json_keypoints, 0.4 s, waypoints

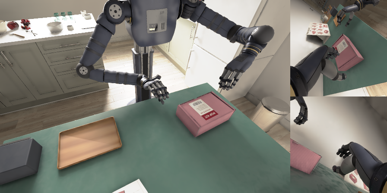R 482 -119 955, 93 9 -35, 35 3 94, 42, tips 14 18 124, 21 75 125, 4 75 125, -12 75 122, -28 77 109. L 556 174 1019, 21 -1 -98, -9 100 -3, 73, tips 15 -3 124, 21 -91 125, 4 -91 125, -13 -91 122, -28 -93 108. Base. Camera 877 -373 1419, -67 26 -70, 37 93 0
{"right": {"points": [370.2, -130.7, 996.6, 471.4, -120.5, 925.8, 492.9, -118.4, 984.0], "thumb": [14.5, 18.4, 124.5], "index": [21.2, 75.4, 125.3], "middle": [3.9, 75.4, 125.4], "ring": [-12.2, 75.3, 121.8], "little": [-27.8, 77.5, 109.2]}, "left": {"points": [530.6, 174.6, 1136.3, 551.6, 219.7, 1017.7, 560.3, 127.6, 1020.4], "thumb": [14.7, -3.1, 124.2], "index": [20.8, -90.6, 125.2], "middle": [4.0, -90.6, 125.5], "ring": [-12.8, -90.6, 122.0], "little": [-27.8, -92.7, 108.0]}, "base": [0.0, 0.0, 0.000]}

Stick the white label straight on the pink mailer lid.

{"right": {"points": [371.0, -138.4, 998.9, 472.3, -128.5, 928.1, 493.8, -126.4, 986.6], "thumb": [14.6, 18.3, 124.5], "index": [21.2, 75.2, 125.2], "middle": [4.6, 75.2, 125.3], "ring": [-12.1, 75.4, 121.8], "little": [-27.9, 77.7, 109.2]}, "left": {"points": [531.8, 182.2, 1138.7, 552.6, 227.6, 1020.1, 561.3, 135.6, 1022.5], "thumb": [14.7, -3.2, 124.3], "index": [20.7, -90.9, 125.1], "middle": [4.1, -90.9, 125.5], "ring": [-12.7, -90.8, 122.0], "little": [-28.0, -92.7, 108.0]}}
